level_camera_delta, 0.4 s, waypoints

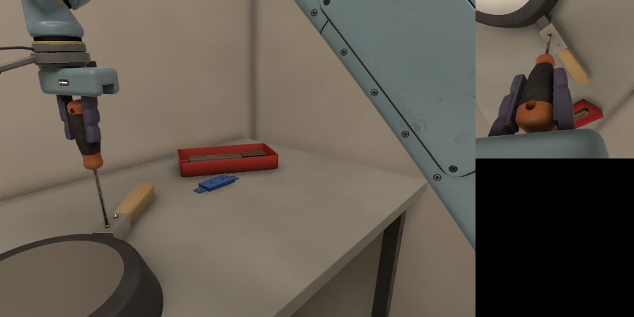R -234 100 447, 0 100 0, -90 0 43, 31. Camera 293, 0 31 95, 100 1 0

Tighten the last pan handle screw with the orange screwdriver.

R498503515501575501469
